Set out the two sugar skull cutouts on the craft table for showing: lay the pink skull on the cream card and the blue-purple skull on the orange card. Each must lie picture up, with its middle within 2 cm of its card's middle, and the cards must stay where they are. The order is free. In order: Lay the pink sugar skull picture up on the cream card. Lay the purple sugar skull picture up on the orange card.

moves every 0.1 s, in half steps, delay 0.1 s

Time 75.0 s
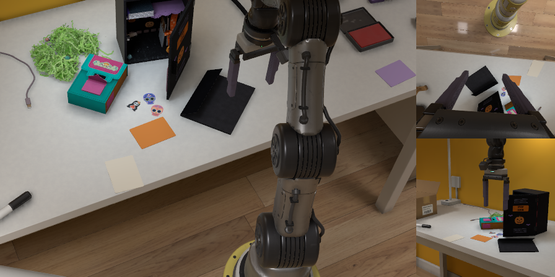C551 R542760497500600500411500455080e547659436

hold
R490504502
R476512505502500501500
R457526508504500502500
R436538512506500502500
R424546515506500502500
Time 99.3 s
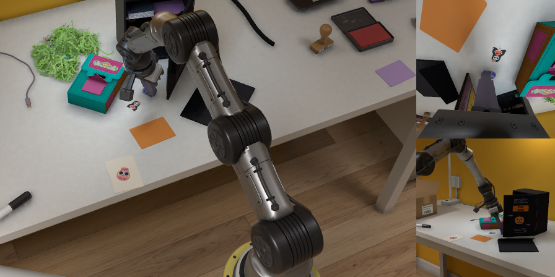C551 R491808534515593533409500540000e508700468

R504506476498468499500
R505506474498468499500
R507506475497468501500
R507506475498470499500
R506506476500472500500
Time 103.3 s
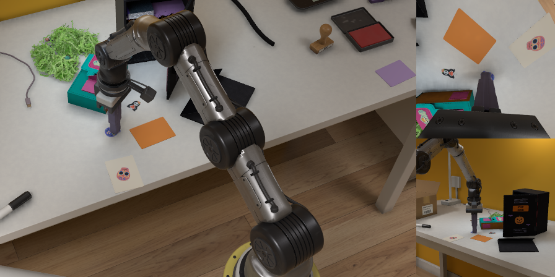C551 R471809503500600501457501410000e502695462

R487506469500474500500
R485506470500472500500
R485506470498470499500
R485506470498468499500
R485506470498468499500
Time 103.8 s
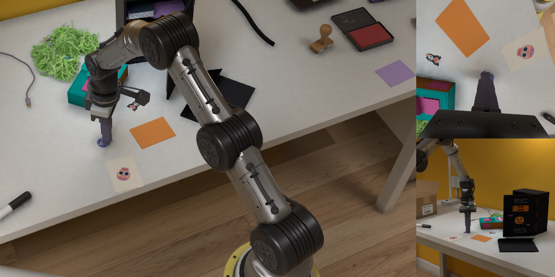C551 R467809496500600501482501402000e499693458

R484506471500470500500
R482506471500470500500
R484506471498470499500
R485506470498468499500
R487506469500468500500
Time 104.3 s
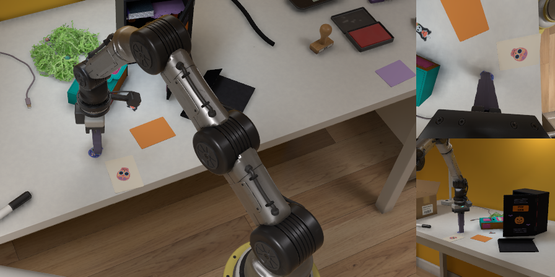C551 R462809489500600500511500401000e495692454

R492506468500470500500
R495506465498470499500
R497508466498468499500
R500508465498468499500
R502506464498470499500
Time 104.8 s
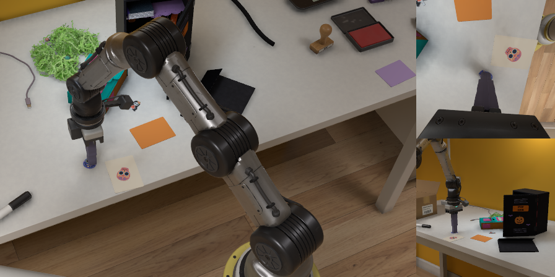C551 R460809481500600501540501408000e493690449

R507506464498470499500
R506506466500468500500
R506506466500468500500
R508508466498470499500
R508508466498470499500
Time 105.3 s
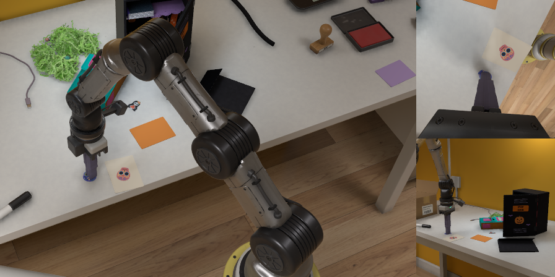C551 R461809472500600501565501424000e492686445

R509506465498470499500
R510506465498470499500
R512506468498472499500
R513506469498476499500
R513506471500482500500
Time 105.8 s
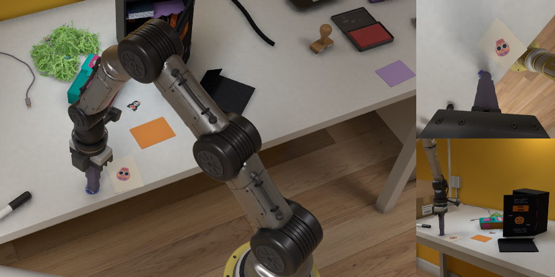C551 R463809464500600500583500445000e492684441

R511506474500488500500
R510506482498494499500
R507506490
hold
hold
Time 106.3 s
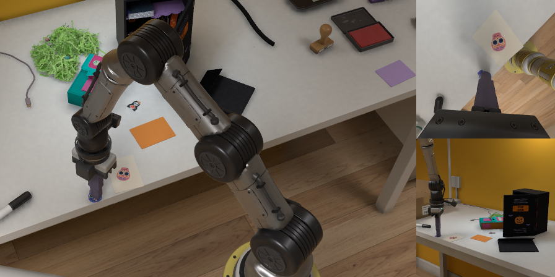C551 R465809459499600500588501452000e492682439

R505506493
R507506488
R509506484
R508506486
R506500492
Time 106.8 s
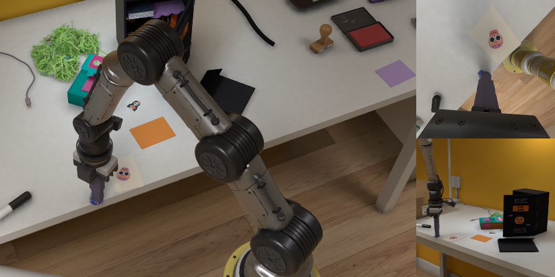C551 R466809457499600500588501452000e492681438

R504496495499504497540
R501492498500526500500
R498492499502550501500
R499494497500570500500
R500494496500584500500
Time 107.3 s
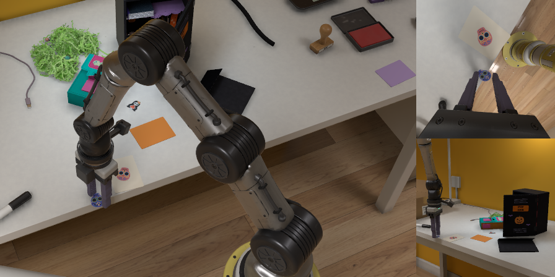C551 R467808456500600500572500430039e493680437

R500496496500590500500
R500498496500590500500
R500498496500588500500
R501498494500588500500
R501500494500590500500
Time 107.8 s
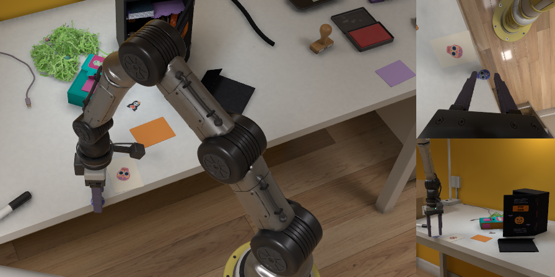C551 R467807455500600500496500400040e493679436

R502502496500590500500
R502504496500590500500
R500504496499588502500
R500504496499576502500
R500504496500562500500
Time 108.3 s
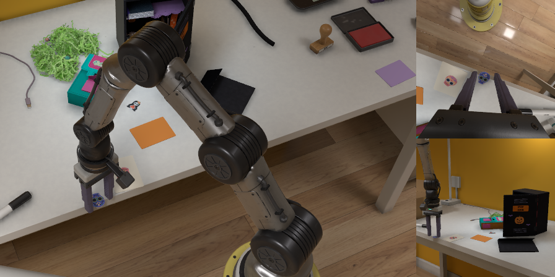C551 R467808453500600500423500436040e493679435

R500508496500536500500
R501512498
hold
hold
hold
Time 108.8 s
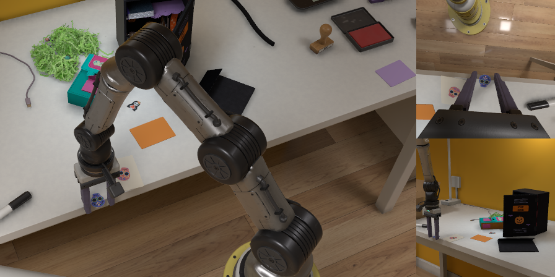C551 R467810453500600500411500455040e492681436

R502500501
R503500503500500500497
hold
R500500500
R500500500500500500497
hold
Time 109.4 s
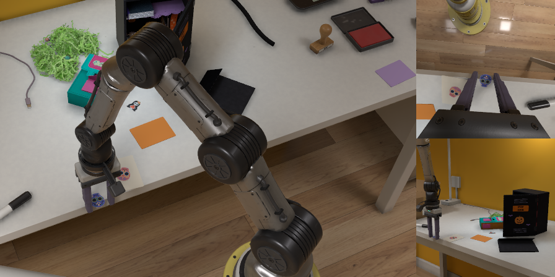C551 R467810453500600500411500455034e492681436

R500500500500500500497
hold
R500500500500500500497
hold
R500500500500500500497
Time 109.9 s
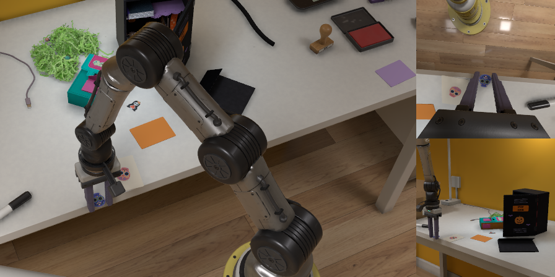C551 R467810453500600500411500455028e492681436

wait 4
R500494500500496500500
R499490502500492500500
R496488514
R496488529
R509488550
R523488569
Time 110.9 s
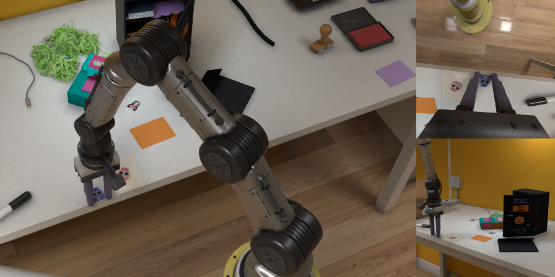C551 R467807456500600500412500452028e493680437

R535490576
R548492577
R552496577
R556498574
R557500575
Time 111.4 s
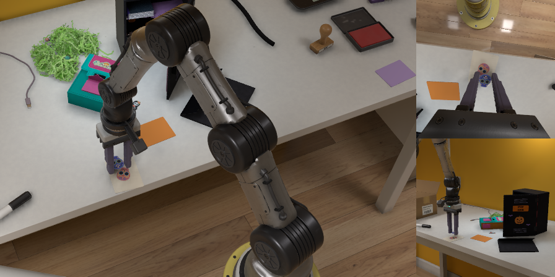C551 R477805477499600500412499452028e503680448

R556502574
R552504572
R546506565501500498500
R533508549
R520512530
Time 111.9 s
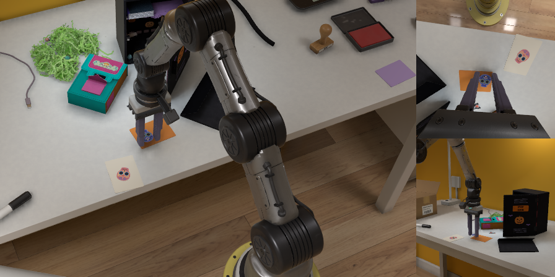C551 R491806497500600500412499452028e513684459

R509508515
R503502503
hold
hold
R500508500
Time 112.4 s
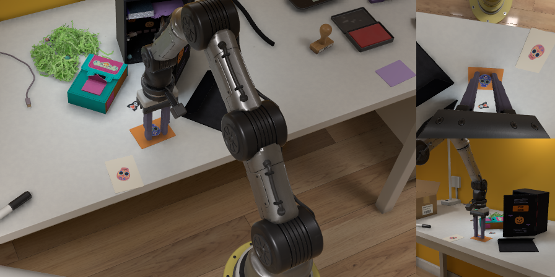C551 R494807501500600500412500452028e515686462

R500514500
hold
hold
hold
R500500500500500500514
hold
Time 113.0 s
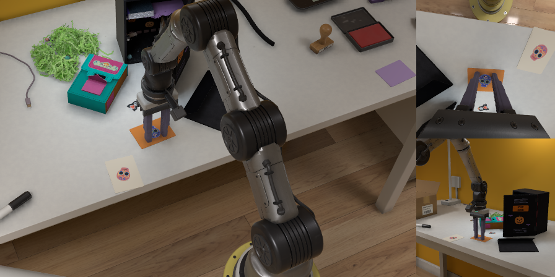C551 R494809501500600500412500452028e514687463

hold
hold
R500492500
R500476500
R501452498
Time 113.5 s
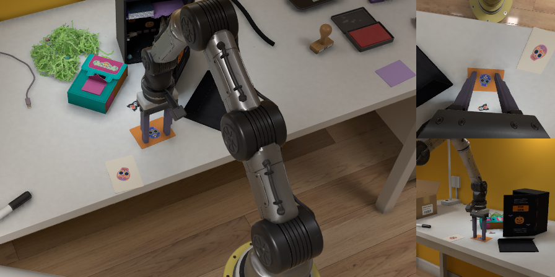C551 R494808501500600500412500452042e514687463

R503430493
R505416487
R510414481
R511428479
R510450481
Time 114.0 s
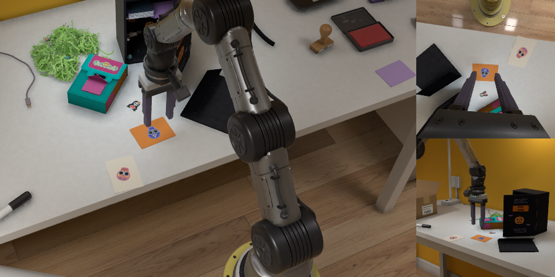C551 R496789498500600500412500452042e519674453

R507472488
R502488494
hold
hold
hold
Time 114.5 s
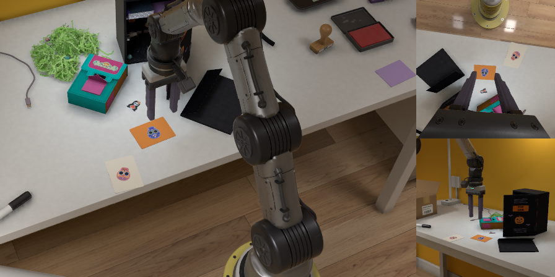C551 R497782495500600500412500452042e522669448

hold
hold
hold
hold
hold
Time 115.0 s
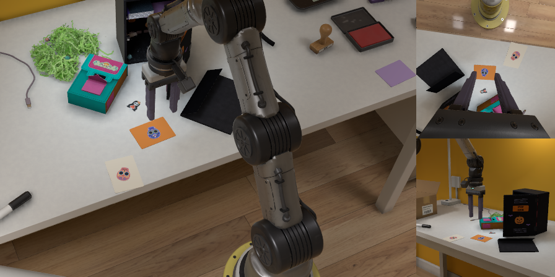C551 R497782495500600500412500452042e522669448

hold
hold
hold
hold
hold
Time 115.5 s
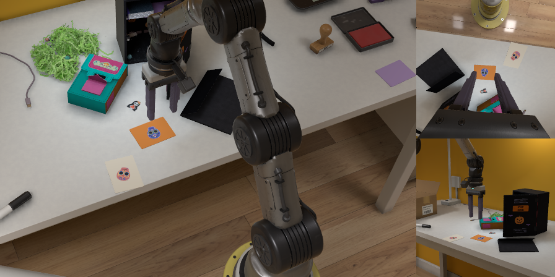C551 R497782495500600500412500452042e522669448

done
